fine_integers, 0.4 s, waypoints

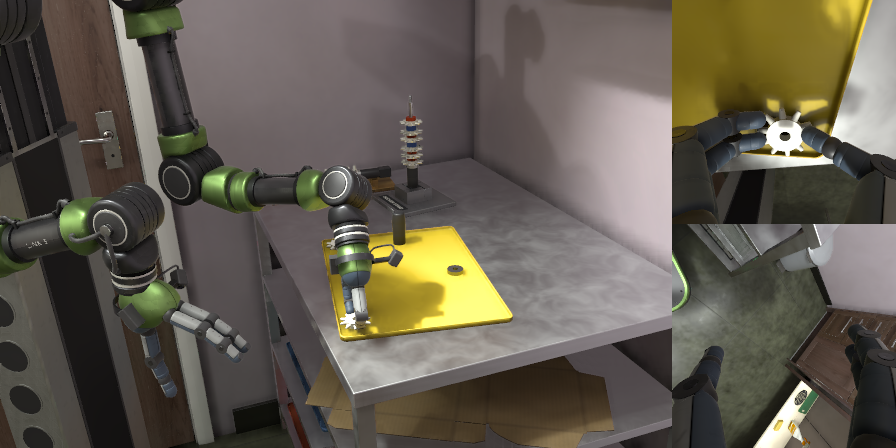R 304 -239 904, 57 -5 -82, 82 -7 57, 126, tips 0 -75 146, 12 74 147, -12 74 147. L 463 55 810, 0 0 -100, 32 -95 0, 33, tips 0 25 129, 12 -25 131, -12 -24 131. Base. Camera 699 -939 1435, -24 89 -39, 97 22 -7
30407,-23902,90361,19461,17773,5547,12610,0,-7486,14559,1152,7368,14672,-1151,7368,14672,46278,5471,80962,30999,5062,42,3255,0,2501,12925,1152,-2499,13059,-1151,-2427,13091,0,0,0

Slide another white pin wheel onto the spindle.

30404,-23900,90373,19453,17771,5539,12610,0,-7483,14560,1152,7361,14675,-1151,7361,14675,47125,10845,84634,30520,7435,20,1755,0,1998,12673,1151,-2000,12860,-1151,-2126,12892,-5,-7,0
